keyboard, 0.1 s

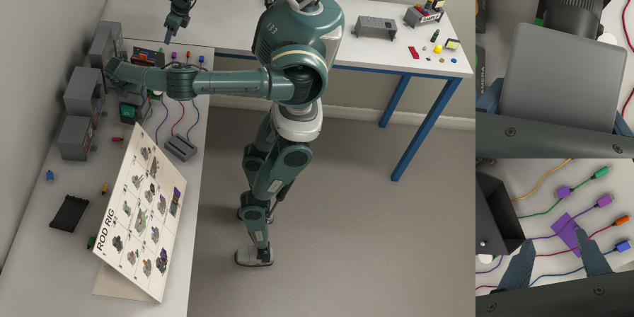R -148 1045 1421, -26 96 6, 32 3 95, 50. L -263 1124 1184, 10 89 45, 98 0 -21, 82. Base. Camera 1226, 8 77 63, 100 -10 0

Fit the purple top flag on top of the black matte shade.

R> d5 f10 w4 e7 l1 L> x13
